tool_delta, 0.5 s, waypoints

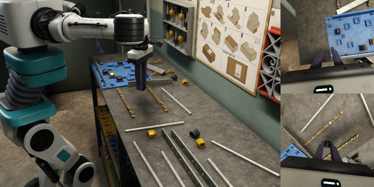R -5 483 1082, 1 100 0, -52 0 -85, 25. L -247 468 1564, 36 93 11, 29 0 -96, 36. Base. Camera 552, -1 43 90, 100 2 0

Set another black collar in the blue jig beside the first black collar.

R425426472500499454475 L500500500 B500500500
